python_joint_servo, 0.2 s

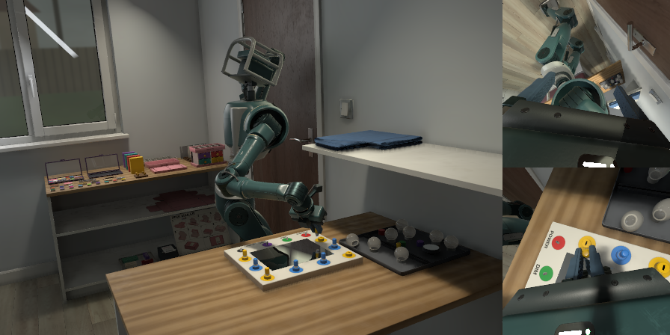R joints -50 34 67 91 -82 95 -92, 144 -560 76, 44 46 -77, 73 -69 0, 13. L joints 153 -6 76 126 20 104 126, 101 362 418, 14 -57 -81, 84 -37 40, 110. Torso joints 383. Base. Camera -273 -1961 618, 14 97 -21, 99 -15 -6
right.servo_j([-0.877, 0.601, 1.166, 1.589, -1.440, 1.655, -1.613])
right.gripper.move(0.013)
left.servo_j([2.667, -0.102, 1.329, 2.193, 0.346, 1.817, 2.191])
left.gripper.move(0.110)
torso.move(0.383)
base.move(0.000, 0.000, 0.000)

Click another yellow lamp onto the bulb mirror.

right.servo_j([-0.869, 0.591, 1.147, 1.626, -1.448, 1.637, -1.585])
right.gripper.move(0.000)
